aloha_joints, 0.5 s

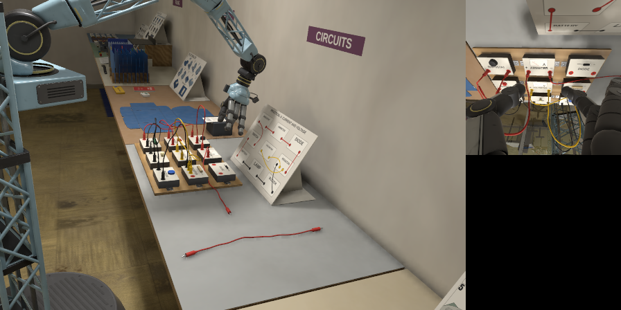R joints 24 62 11 73 -3 65 106, 760 -181 195, -29 22 -93, -52 -86 -3, 70, tips 0 -47 174, 30 123 159, 0 46 177, -30 125 157. Torso joints 708. Base. Camera -431 -1201 712, 72 58 -39, 65 -75 8
[0.410, 1.085, 0.194, 1.276, -0.052, 1.142, 1.850, 0.46, 0.000, -0.047, 0.174, 0.030, 0.123, 0.159, 0.000, 0.046, 0.177, -0.030, 0.125, 0.157, 0.708, 0.000, 0.000, 0.000]

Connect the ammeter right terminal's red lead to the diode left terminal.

[0.542, 0.835, 0.146, 1.745, -0.024, 0.497, 1.950, 0.46, 0.000, -0.047, 0.174, 0.030, 0.126, 0.157, 0.000, 0.046, 0.177, -0.030, 0.125, 0.157, 0.707, 0.000, 0.000, 0.000]
